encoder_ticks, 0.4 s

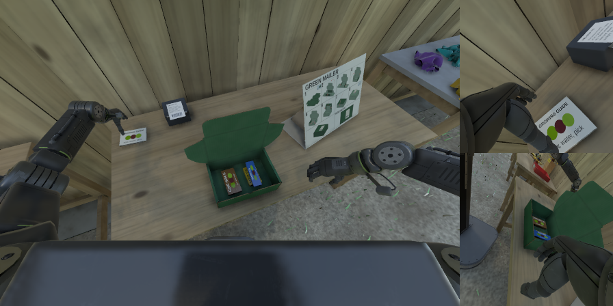R joints 47 92 -75 124 104 -44 -57, 332 -308 963, -2 -8 -100, 26 96 -8, 50, tips 12 8 105, 18 71 105, 4 71 105, -11 71 102, -23 73 92. L joints 45 48 -41 54 54 -47 12, 624 485 914, 0 -2 -100, -97 -24 0, 81, tips 13 11 103, 18 -87 105, 3 -89 106, -11 -90 102, -24 -88 86. Torso joints 819. Base. Head 0 58. Camera 123 0 1475, 53 0 -85, 0 -100 0
2583,3095,1194,3454,3231,1546,1398,50,12,8,105,18,71,105,4,71,105,-11,71,102,-23,73,92,2561,2597,1586,2663,2658,1516,2188,81,13,11,103,18,-87,105,3,-89,106,-11,-90,102,-24,-88,86,819,0,0,2048,2048,2707

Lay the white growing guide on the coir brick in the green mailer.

2583,3096,1195,3455,3229,1545,1400,50,12,8,105,18,71,106,3,70,106,-11,71,102,-23,73,92,2555,2559,1582,2596,2641,1565,2172,81,13,10,103,18,-89,105,3,-89,105,-11,-89,102,-24,-88,86,819,0,0,2048,2047,2707
